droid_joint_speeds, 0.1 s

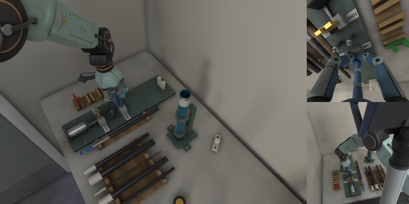R joints -44 48 85 -17 45 15, 397 380 54, 4 -10 -99, 75 66 -4, 1, tips 0 -9 146, 5 3 145, -9 4 145. Torso joints 260. Camera 332 -126 694, 23 54 -81, 90 -43 -3

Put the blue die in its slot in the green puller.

[-0.01, 0.01, -0.02, 0.00, 0.01, 0.00, 1.00, 0.005, -0.111, 0.061, 0.047, 0.031, 0.032, -0.104, 0.105, 0.095, 0.000]
